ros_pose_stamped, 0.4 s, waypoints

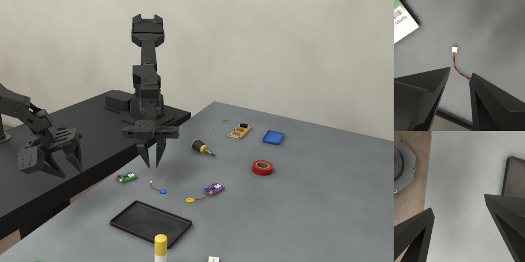R 310 -140 108, 23 37 -90, 81 43 39, 46. L 394 75 62, 15 -13 -98, 88 47 7, 19. Camera 1041 -759 661, -47 77 -42, 84 54 5
right_pose: {position: {x: 0.3096, y: -0.1402, z: 0.1078}, orientation: {x: 0.483, y: 0.846, z: 0.225, w: 0.010}}
right_gripper: {position: 0.0460}
left_pose: {position: {x: 0.3936, y: 0.0754, z: 0.0617}, orientation: {x: 0.514, y: 0.852, z: -0.016, w: 0.099}}
left_gripper: {position: 0.0190}

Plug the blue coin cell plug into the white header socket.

right_pose: {position: {x: 0.3097, y: -0.1399, z: 0.1080}, orientation: {x: 0.483, y: 0.846, z: 0.225, w: 0.009}}
left_pose: {position: {x: 0.3931, y: 0.0690, z: 0.0133}, orientation: {x: 0.448, y: 0.894, z: -0.010, w: -0.008}}
